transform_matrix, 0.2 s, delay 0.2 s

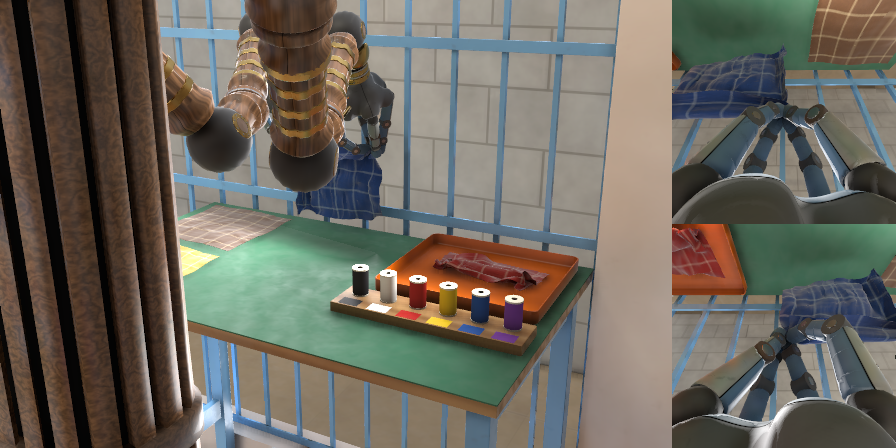R 802 51 216, 43 1 -90, 63 72 30, 0, tips 0 -8 183, 18 0 168, 3 4 181, -10 0 184. L 800 256 217, 43 0 -90, -64 70 -31, 3, tips 0 8 179, 10 0 181, -1 -14 179, -10 -3 179. Base. Camera -643 -750 618, 80 50 -33, 52 -85 -2
right matrix: -0.650 0.629 0.427 0.802 0.699 0.715 0.009 0.051 -0.300 0.304 -0.904 0.216; gripper: 0.000; thumb: 0.000 -0.008 0.183; index: 0.018 0.000 0.168; middle: 0.003 0.004 0.181; ring: -0.010 0.000 0.184
left matrix: -0.630 -0.644 0.434 0.800 -0.714 0.700 0.003 0.256 -0.306 -0.308 -0.901 0.217; gripper: 0.003; thumb: 0.000 0.008 0.179; index: 0.010 0.000 0.181; middle: -0.001 -0.014 0.179; ring: -0.010 -0.003 0.179
base: 0.000 0.000 0.000

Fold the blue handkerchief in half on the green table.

right matrix: -0.646 0.626 0.437 0.813 0.699 0.715 0.009 0.051 -0.306 0.311 -0.900 0.228; thumb: 0.000 0.027 0.161; index: 0.011 0.000 0.165; middle: 0.000 -0.038 0.150; ring: 0.037 0.000 0.150
left matrix: -0.621 -0.646 0.444 0.811 -0.719 0.695 0.007 0.258 -0.313 -0.315 -0.896 0.228; gripper: 0.000; thumb: 0.000 -0.018 0.160; index: -0.030 0.000 0.149; middle: 0.000 0.023 0.151; ring: 0.027 0.000 0.151
